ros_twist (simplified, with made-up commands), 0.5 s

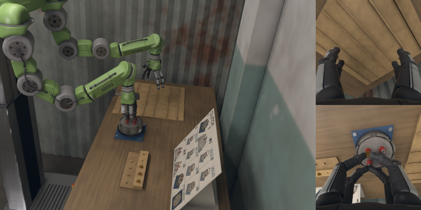R 520 -38 104, 9 0 -100, 10 99 1, 5, tips 19 -11 147, 18 11 146, -18 6 145, -18 -5 146. L 593 342 121, 0 0 -100, -71 71 0, 126, tips 18 76 146, 18 -76 146, -18 -71 147, -18 72 147. Base. Camera 716 -1354 975, -4 86 -51, 99 9 8

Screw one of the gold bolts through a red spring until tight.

right_twist: {linear: {x: -0.022, y: -0.025, z: -0.001}, angular: {x: -0.01, y: 0.00, z: -2.11}}
right_gripper: {position: 0.000}
right_thumb: {thumb_x: 0.000, thumb_y: 0.000, thumb_z: 0.000}
right_index: {index_x: 0.000, index_y: 0.000, index_z: 0.000}
right_middle: {middle_x: 0.000, middle_y: 0.000, middle_z: 0.000}
right_ring: {ring_x: 0.000, ring_y: 0.000, ring_z: 0.000}
left_twist: {linear: {x: 0.000, y: 0.000, z: 0.000}, angular: {x: 0.00, y: 0.00, z: 0.00}}
left_gripper: {position: 0.126}
left_thumb: {thumb_x: 0.000, thumb_y: 0.000, thumb_z: 0.000}
left_index: {index_x: 0.000, index_y: 0.000, index_z: 0.000}
left_middle: {middle_x: 0.000, middle_y: 0.000, middle_z: 0.000}
left_ring: {ring_x: 0.000, ring_y: 0.000, ring_z: 0.000}
cmd_vel: {linear: {x: 0.000, y: 0.000}, angular: {z: 0.000}}
